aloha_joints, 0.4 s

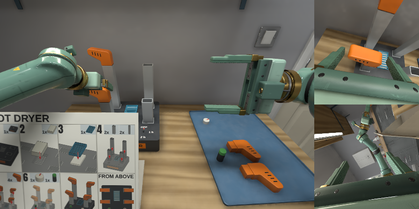R joints 38 55 0 123 145 -65 -95, 443 -186 349, 24 97 -1, -23 4 -97, 96. L joints 101 32 -80 90 74 -79 -105, 702 127 238, 76 -13 -64, -17 -98 0, 106. Torso joints 260. Base. Head -10 34. Camera 187 -16 493, 81 -15 -57, -18 -98 0
[1.761, 0.552, -1.399, 1.567, 1.288, -1.376, -1.826, 0.96, 0.660, 0.953, -0.007, 2.141, 2.526, -1.135, -1.667, 0.87, 0.260, 0.000, 0.000, 0.000, -0.178, 0.600]

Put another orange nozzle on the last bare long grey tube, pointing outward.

[1.863, 0.742, -1.345, 1.809, 1.460, -1.509, -1.779, 0.96, 0.411, 1.197, 0.073, 2.081, 2.602, -1.208, -1.522, 0.87, 0.261, 0.000, 0.000, 0.000, -0.178, 0.600]
